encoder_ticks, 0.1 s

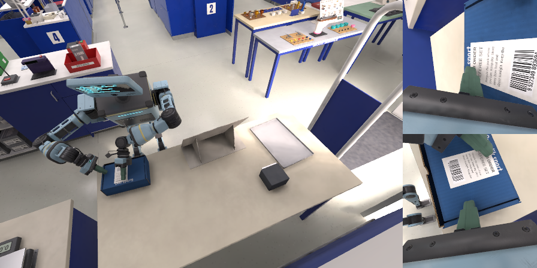R joints 106 60 -63 115 -83 70 -33, 515 -190 98, 22 55 -80, 98 -13 18, 0. L joints 139 8 -105 100 -128 65 -1, 589 -79 100, 71 -24 -67, -64 20 -74, 0. Torso joints 299. Base. Camera 1201 279 1065, -63 13 -76, 25 97 -5
3258,2727,1336,3360,1101,2839,1670,0,3624,2136,856,3184,595,2793,2031,0,299,0,0,2048

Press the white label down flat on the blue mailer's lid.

3255,2725,1332,3359,1100,2841,1671,0,3626,2139,857,3210,592,2808,2049,0,299,0,0,2048
